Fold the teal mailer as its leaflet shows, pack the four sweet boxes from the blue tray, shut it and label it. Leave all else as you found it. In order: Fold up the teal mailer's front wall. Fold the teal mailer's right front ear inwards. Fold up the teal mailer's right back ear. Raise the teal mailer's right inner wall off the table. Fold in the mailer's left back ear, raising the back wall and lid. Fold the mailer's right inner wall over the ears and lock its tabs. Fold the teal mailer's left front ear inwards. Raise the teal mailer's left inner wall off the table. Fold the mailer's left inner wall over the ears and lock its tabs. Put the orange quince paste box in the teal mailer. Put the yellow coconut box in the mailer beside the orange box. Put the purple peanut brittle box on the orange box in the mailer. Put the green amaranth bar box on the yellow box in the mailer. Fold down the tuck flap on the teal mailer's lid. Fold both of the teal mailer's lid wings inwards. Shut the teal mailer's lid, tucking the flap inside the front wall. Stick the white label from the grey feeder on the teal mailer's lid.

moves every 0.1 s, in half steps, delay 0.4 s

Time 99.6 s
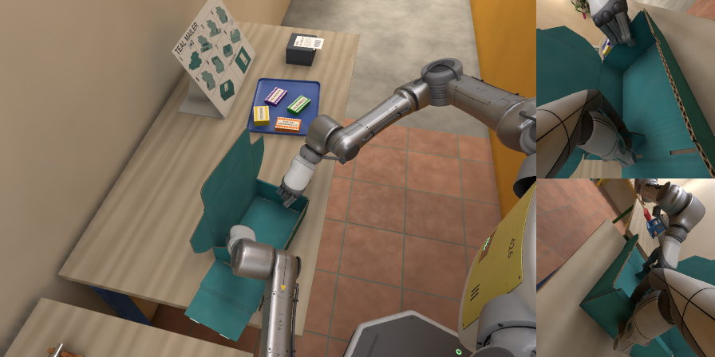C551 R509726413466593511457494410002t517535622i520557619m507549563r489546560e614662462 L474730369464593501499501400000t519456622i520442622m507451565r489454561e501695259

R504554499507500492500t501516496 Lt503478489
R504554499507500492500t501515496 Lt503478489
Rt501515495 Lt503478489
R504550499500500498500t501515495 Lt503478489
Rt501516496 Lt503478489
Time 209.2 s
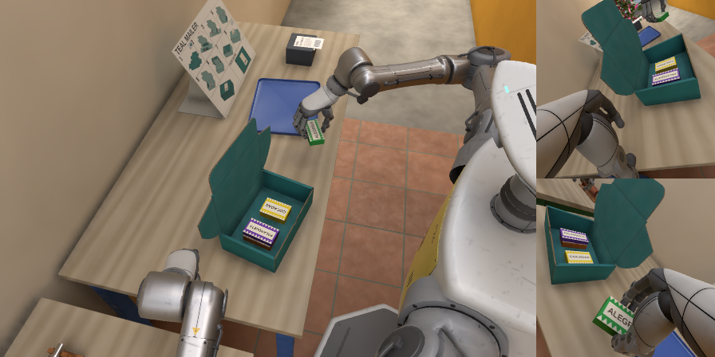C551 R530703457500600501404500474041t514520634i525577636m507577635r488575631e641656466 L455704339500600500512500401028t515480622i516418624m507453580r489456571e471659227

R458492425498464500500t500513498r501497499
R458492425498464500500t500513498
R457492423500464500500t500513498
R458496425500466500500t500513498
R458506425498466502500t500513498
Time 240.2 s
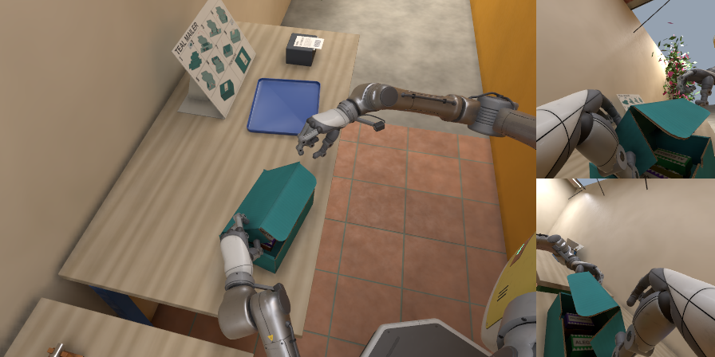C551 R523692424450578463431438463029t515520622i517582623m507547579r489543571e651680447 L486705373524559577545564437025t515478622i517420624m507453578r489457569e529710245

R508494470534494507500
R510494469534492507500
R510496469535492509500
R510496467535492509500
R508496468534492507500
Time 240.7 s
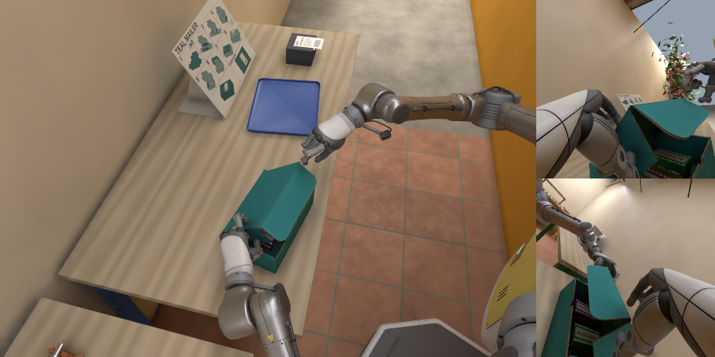C551 R525691417446583486438450440028t515520623i517582623m507547580r489543571e652676449 L486705373524559577545563437025t515478622i517420624m507453578r489457569e529710245

R508496470534494507500
R510498469532494508500
R510498469534492507500
R508498470534492507500
R506498470534494507500
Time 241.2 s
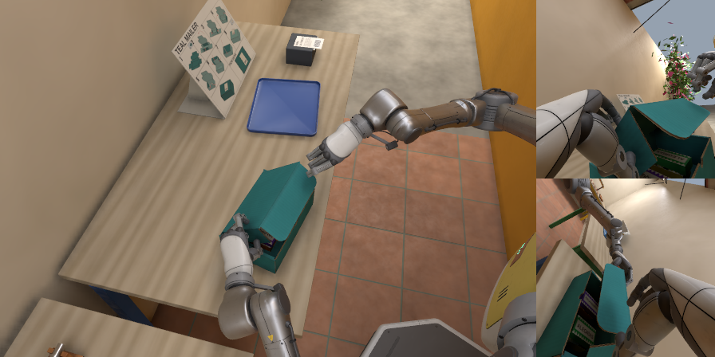C551 R527690409440580509446468422028t515520623i517582623m507547580r489543571e651677449 L486705373524559577545563437025t515478622i517420624m507453578r489457569e529710245

R497504458530494506500
R484512444526494505500
R471518441519496504500
R464520444
R467518452
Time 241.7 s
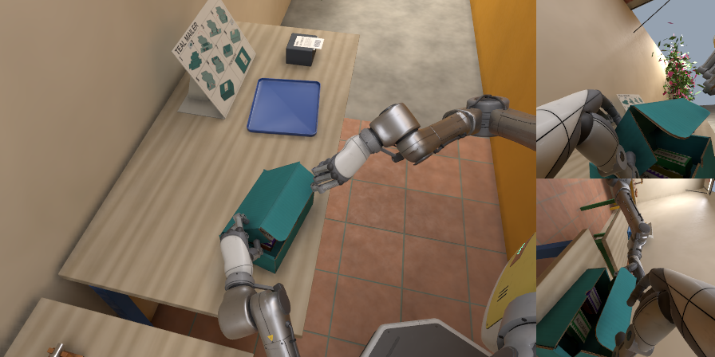C551 R528689402434569529452492413028t515520623i517582623m507547580r489543571e647680447 L486705373524559577545563437025t515478622i517420624m507453578r489457569e529710245

R474516463
R480520482
R480532500
R478532511
R475524516t500499500
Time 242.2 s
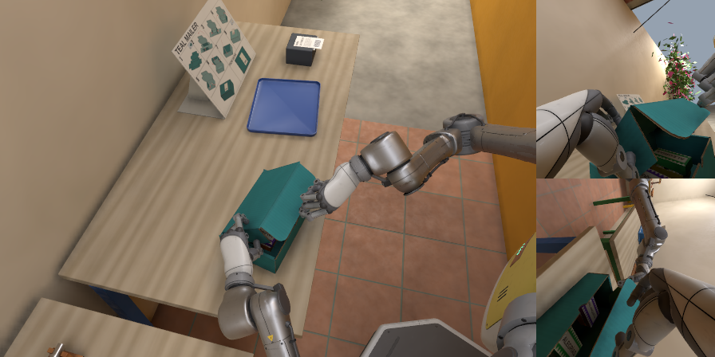C551 R519695387432564535454500411028t515520623i517582623m507547580r489543571e630690437 L486705373524559577545563437025t515478622i517420624m507453578r489457569e529710245

R471516516t500502500i500497500
R471510516t500499500i500500501
R480504512
R491500506t500499500
Lm500500501r500500501
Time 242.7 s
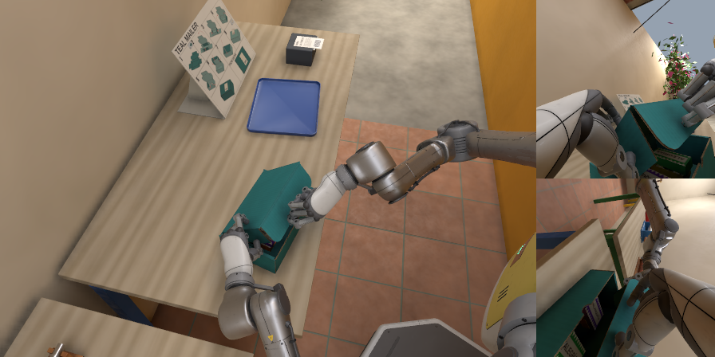C551 R512702389432564535454500411028t515520622i517582623m507547580r489543571e629692435 L486705373524559577545564437025t515478622i517420624m507453578r489457569e529710245

Ri499503501
hold
R500506502500498500500 L506500499495502503500
R499516504500494500500i499504501 L510498498485504507500
R503526504 L513500495476508511500t499502500i500500499m500500501r500500501
R508532500i499505501 L514506491468510513500
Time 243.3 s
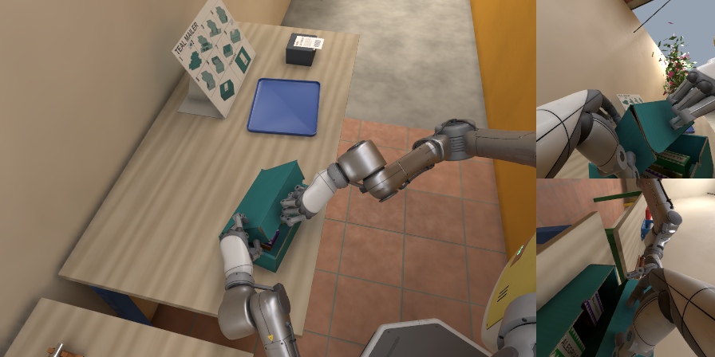C551 R509703391432564535455500411028t515519622i517580623m507547580r489543571e627691435 L486705373524559577545564437026t515478622i516419624m507453579r489457570e529710245

R507526496e512520487 L511506492475508509500
hold
L504498499498502502500
R502498500 Li501504500
hold
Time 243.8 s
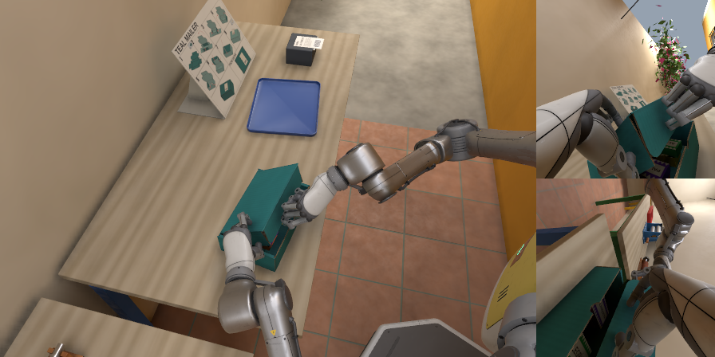C551 R509708391431564533457500410029t515520622i516581623m507547580r489543571e629692435 L488707372523573565537555425028t515479622i516417623m507453580r489457571e524706245

R504504499i499501500 L504500499493502504500i501505500
R507518496 L509506496479506508500
R511528496i499500500 L513510493470508512500i501505499
R513532495 L513512493466510515500
R513524495i500499500 L511510494466510515500i501506499
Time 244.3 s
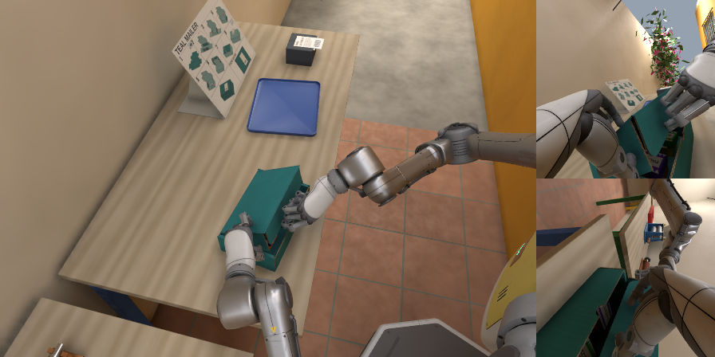C551 R509709391431564533457500410030t515520622i516583624m507547580r489543571e630693434 L489707371522576561535552422029t515480622i516416624m507453580r489457571e523705245

R513504495 L509508494472508512500
R515492493i500499500 L507506494477508509500
R517488492 L507506496479506508500i500505499
R519484494i500499500 L508508498479506508500
R524480497 L508508498479506508500i500503500
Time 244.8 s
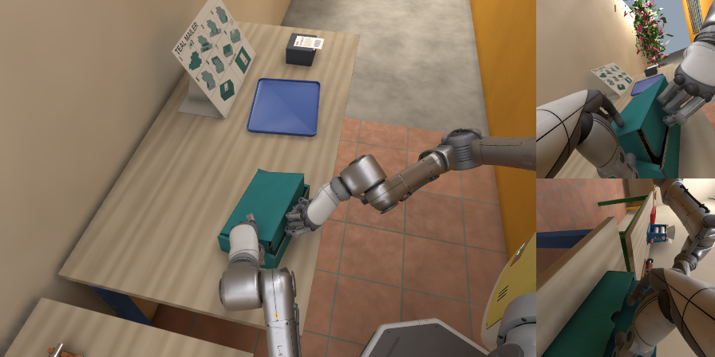C551 R512716390431564533457500410030t515520622i516583623m507547580r489543571e633697432 L490710369516591538524534409028t515480622i517417623m507453580r489457571e514698247

R528476498 L508506498479506508500
R529476500 L507506496479506508500i500501500
R538470504 L508510498477508509500
R555456517 L508514500472510512500i500500501
R566448533 L506514501474508512500i500499501
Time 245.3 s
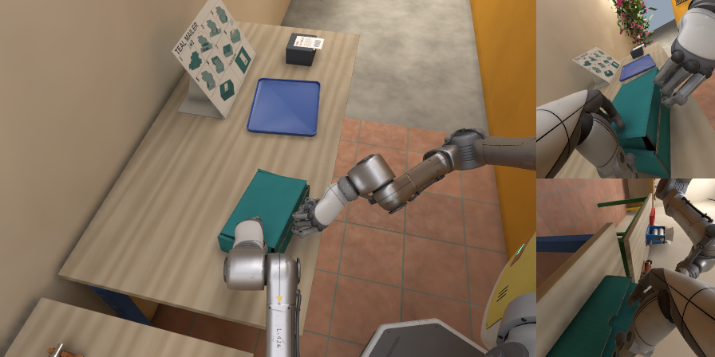C551 R517713388431564533457500410029t515519622i516582623m507547580r489543571e636697433 L492713367510598518516516403027t515480622i517421623m507453580r489457571e508692251

R567450547 L504514501485504505500
R552460544 L504514499i500498500
R525480523 Li499498500
Li499497501
hold
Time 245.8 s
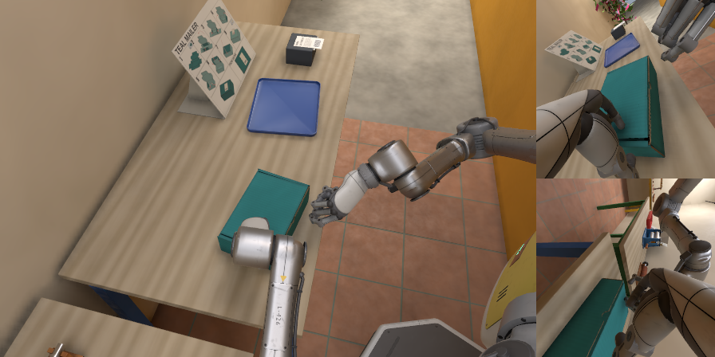C551 R529703392431564533457500410029t515519622i516582623m507547580r489543571e646691439 L492716366501600495509495400027t515480622i517421623m507453580r489457571e502687259

Li499497501
Li499496502
L502500500
R502498498 L502486500
L498468500500502500500t500499500i499499501
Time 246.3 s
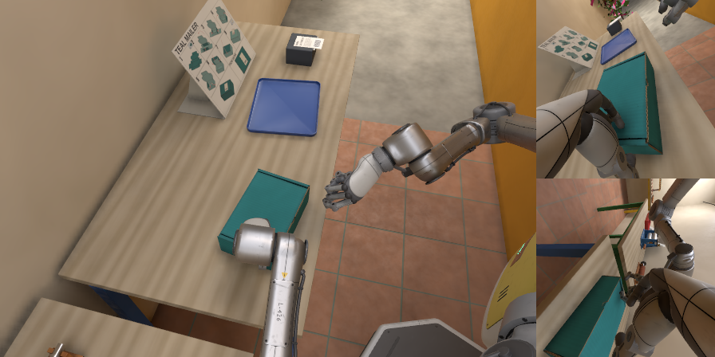C551 R535698398431564533457500410029t515519622i516582623m507547580r489543571e653684445 L493718366501600493508493401027t515480622i517420622m507453580r489457571e502687260

L481466506501510494500t501495500i501504499
L465476509501520484500
R502498500 L455482511500526480500t501496500i501504500
L451482512500528480500t500496500i500505500
L452482514502526479500
L454482514502526481500t500497500i500503499
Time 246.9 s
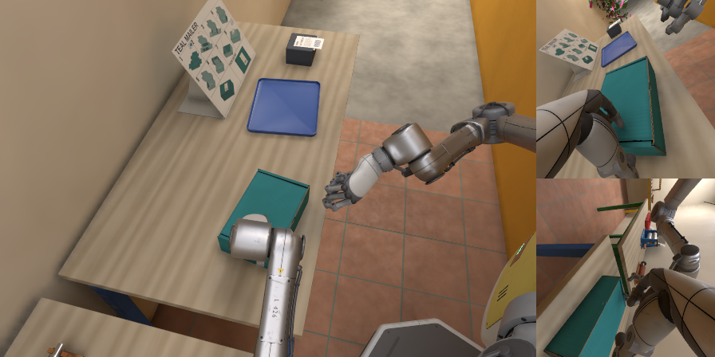C551 R536698398431564533457500410029t515519622i516582623m507547580r489543571e653684445 L491713366502600493505493400026t515479622i516419624m507453580r489457571e499683261

L456484513500526482500t500500501i500501500
L456484513500526482500t500498500i500503500
L462484512501522484500t500499500i500500501
L469488510501518487500t500500499
L485492505500512492500t500501500i500499500
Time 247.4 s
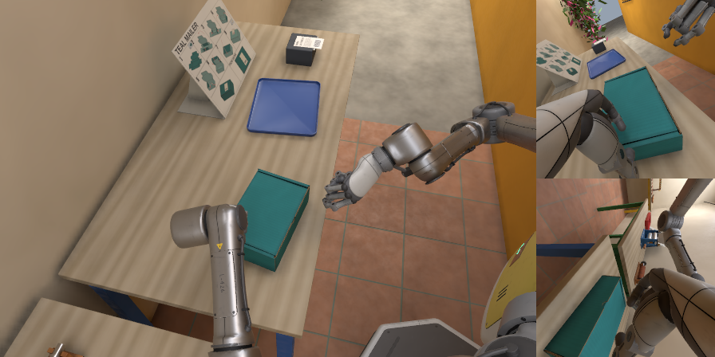C551 R535698398431564533457500410029t515519622i516582623m507547580r489543571e653684445 L479709370520598490478495403017t516473622i517426623m507453580r489457571e493673271

hold
L502498498
hold
L502498498
L502498498
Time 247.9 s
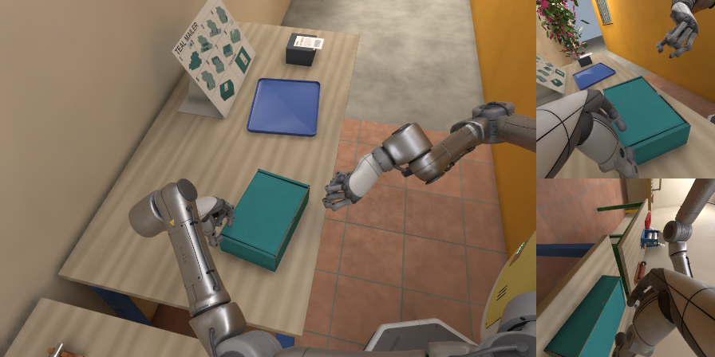C551 R535698398431564533457500410029t515519622i516582623m507547580r489543571e653684445 L470706373532594486459500409016t516472622i517426624m507453580r489457571e491666287

B500499500
L501498496 B501499501
B501498501
L501498496 B501497501
L503498495 B502497501
L503498495 B502497501
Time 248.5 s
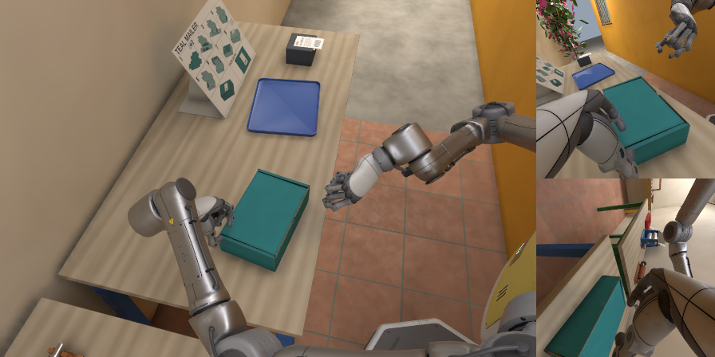C551 R536698398431564533457500410029t515519622i516582623m507547580r489543571e653684445 L470706373531594486459500409017t516473622i518426623m507453580r489457571e491666287

L503498493 B502496502
L502498491500502500500 B502495502
L502498491 B503495502
L503498493 B503494502
L500498492 B503494503
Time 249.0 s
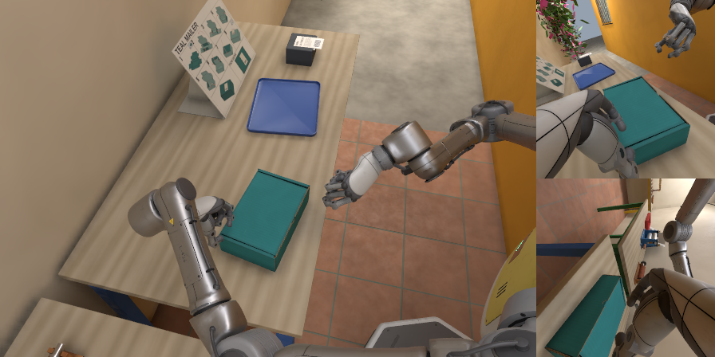C551 R535698399431564533457500410029t515519622i516582623m507547580r489543571e653684446 L469706373531594486460500408017t516473622i518426623m507453580r489457571e491666287

L502498489 B503493503
L502498489500502500500 B504493503
L502498489 B504492503
L500498490 B504492503
L501498487500502500500 B504491503
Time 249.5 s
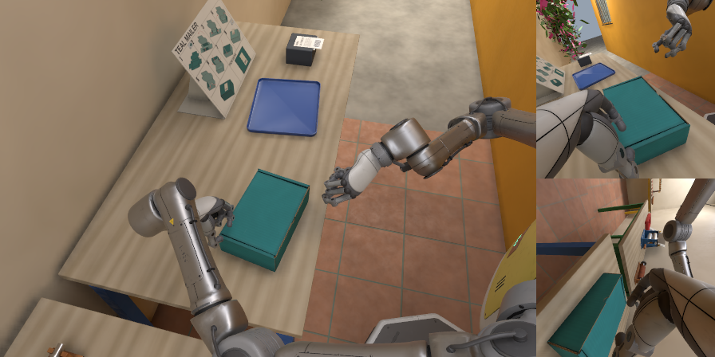C551 R535698402430564532458500409029t515519622i516582623m507547580r489543571e652684451 L469706373531594486460500408017t516473622i518426623m507453580r489457571e492666288

L501496487 B505491503
L501498487 B505490504
L501498485500502500500 B505490504
L501498485 B505490504
L503498485500502500500 B506489504
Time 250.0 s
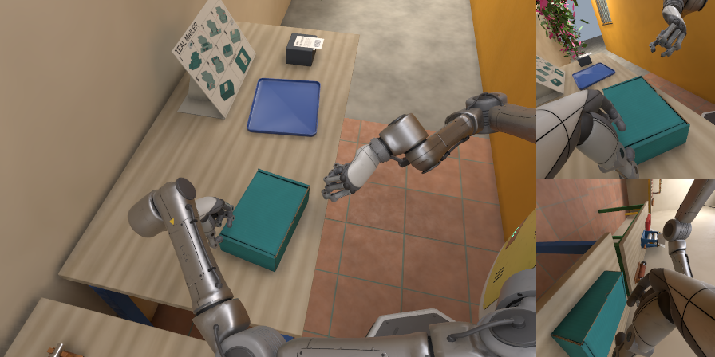C551 R535698405430564531459500409029t515519622i516582623m507547580r489543571e652684455 L470706373531594486459500409017t516473622i518426623m507453580r489457571e493666289

L501498484 B506489505
L501498484500502500500 B506488505
L501498484 B506488505
L503498483500502500500 B507488505
L503498483 B507487505
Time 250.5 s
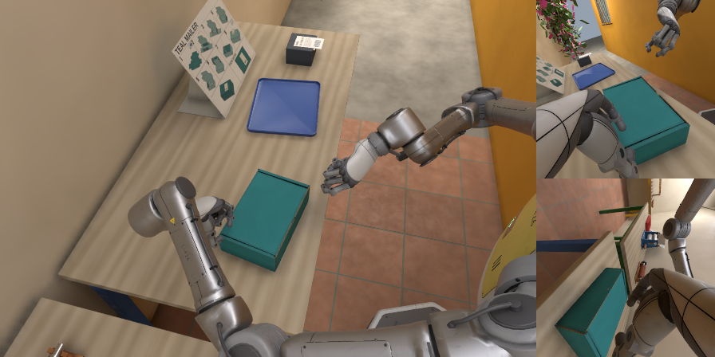C551 R535698410430564530461500408029t515519622i516582623m507547580r489543571e650684463 L470706373531594486459500409017t516473622i518426623m507453580r489457571e495666290

L500498482500502500500 B507487505
L501498484 B506487505
L500498482500502500500 B507486505
L502498481500504500500 B507486506
L503496483 B507486506
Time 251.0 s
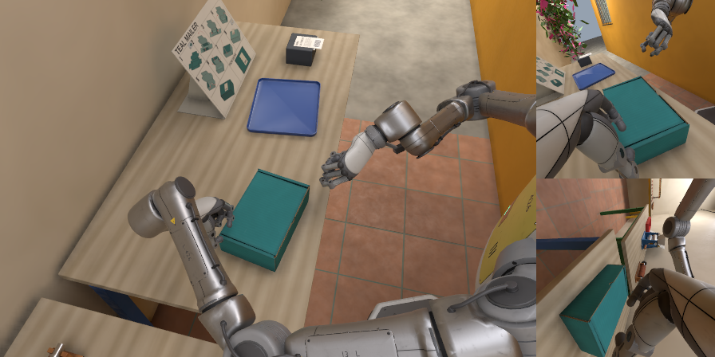C551 R534698415429564529462500407029t515519622i516582623m507547580r489543571e649684469 L470706373531594486460500408017t516473622i518426623m507453580r489457571e496667291

L500498482500502500500 B507486506
L500498480 B508485506
L500498480500502500500 B508485506
L502498481 B508485506
L502498481500504500500 B507485505
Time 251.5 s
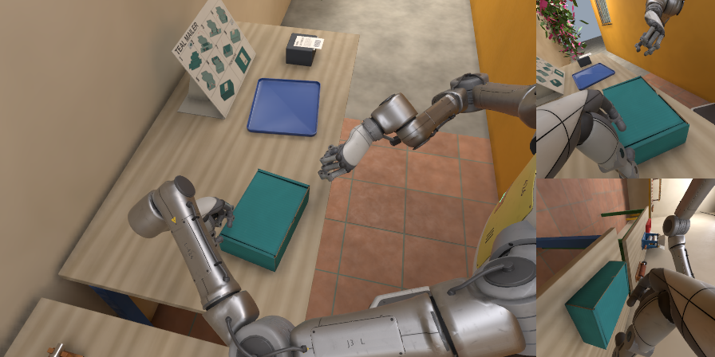C551 R534698422428564527464500407029t515519622i516582623m507547580r489543571e647684478 L470706373531594486459500409017t516473622i518426623m507453580r489457571e498667293

L502498479 B507485506
L502498479498502500500 B508485506
L500498480498502500500 B508485506
L500498482500502500500 B508485506
L502498479500502500500 B508484506
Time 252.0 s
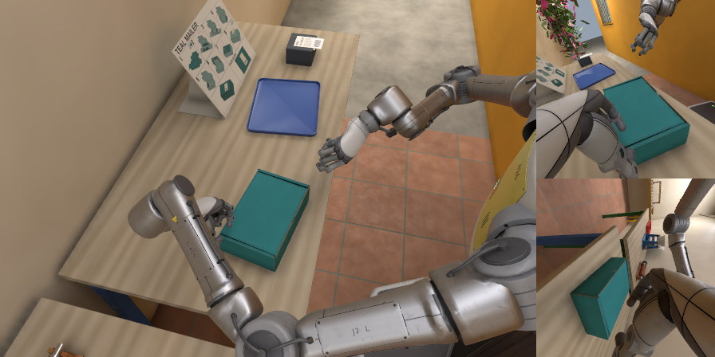C551 R533698429428564526467500406029t515519622i516582623m507547580r489543571e645684489 L470706373531594486459500409017t516473622i518426623m507453580r489457571e501667296

L501498477500504500500 B508484506
L500498480 B508484506
L500498482500502500500 B508485506
L500498480500502500500 B508485507
L502498479500502500500 B508485507
